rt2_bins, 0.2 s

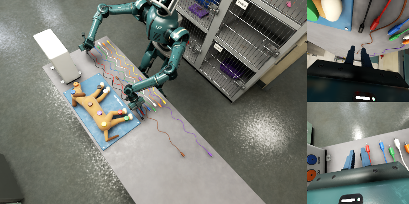R 573 -365 84, 1 -70 -71, -100 -1 0, 20. L 567 441 83, -1 72 -70, -100 -1 0, 20. Base. Camera 894 831 1266, -34 -31 -89, -77 64 7

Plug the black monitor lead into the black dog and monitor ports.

0 127 128 124 128 128 127 209 128 128 124 127 127 127 209 128 128 128
